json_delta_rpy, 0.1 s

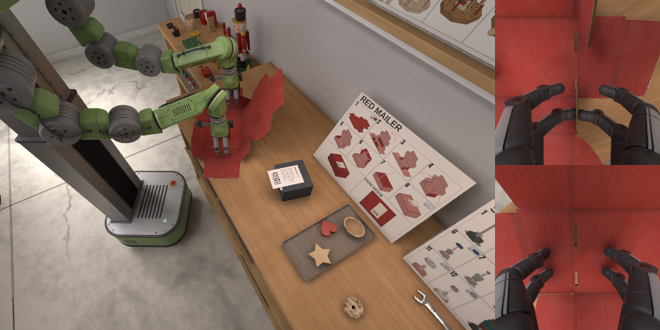R 549 -20 17, 2 1 -100, -3 100 0, 81, tips 18 -48 147, 18 48 146, -18 48 147, -18 -49 147. L 587 206 61, 6 0 -100, 1 100 0, 48, tips 18 38 139, 18 -26 141, -18 -7 132, -18 7 129. Base. Camera 699 -711 870, -4 56 -82, 100 3 -4

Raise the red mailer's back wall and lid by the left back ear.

{"right": {"position": {"x": -0.3, "y": 0.0, "z": 0.2}, "grip": 0.52}, "left": {"position": {"x": -9.1, "y": -0.1, "z": -7.1}, "rotation": {"roll": 0.0, "pitch": 0.9, "yaw": -0.1}}}
